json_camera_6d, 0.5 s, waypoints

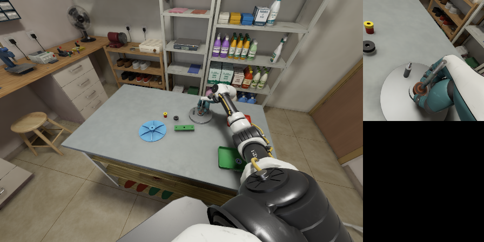R 130 -65 864, -26 77 58, -54 -61 58, 14, tips 15 26 124, 16 66 125, 6 43 69, -9 40 61, -20 40 55. Base. Head -33 45. Camera 1460, 1 -69 -73
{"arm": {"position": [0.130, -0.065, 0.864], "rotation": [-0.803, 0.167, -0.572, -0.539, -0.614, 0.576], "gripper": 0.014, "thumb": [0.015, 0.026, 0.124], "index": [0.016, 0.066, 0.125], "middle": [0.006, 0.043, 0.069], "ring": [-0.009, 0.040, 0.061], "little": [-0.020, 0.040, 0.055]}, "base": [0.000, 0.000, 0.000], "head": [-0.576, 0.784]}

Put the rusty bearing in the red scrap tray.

{"arm": {"position": [0.130, -0.072, 0.857], "rotation": [-0.803, 0.167, -0.572, -0.539, -0.613, 0.578], "gripper": 0.000, "thumb": [0.018, 0.063, 0.109], "index": [0.021, 0.032, 0.109], "middle": [0.006, 0.044, 0.063], "ring": [-0.010, 0.040, 0.058], "little": [-0.021, 0.041, 0.052]}, "base": [0.000, 0.000, 0.000], "head": [-0.575, 0.784]}
